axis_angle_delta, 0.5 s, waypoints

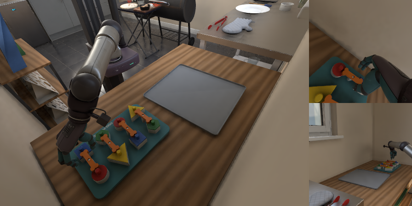R 656 -420 103, 0 0 -100, 16 -99 0, 50, tips 15 13 124, 23 79 125, 6 79 125, -10 41 60, -22 40 55. Base. Camera 1000 -356 564, -56 41 -72, 64 77 -7

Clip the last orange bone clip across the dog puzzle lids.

position: -4.0 2.8 7.8; rotation: -0.07 0.01 -1.00 0.6; gripper: 5.1; thumb: 0.0 0.1 0.1; index: 0.1 0.0 0.0; middle: 0.0 0.1 0.0; ring: 0.0 -0.1 0.5; little: 0.1 -0.2 0.4
base: 0.0 0.0 0.0
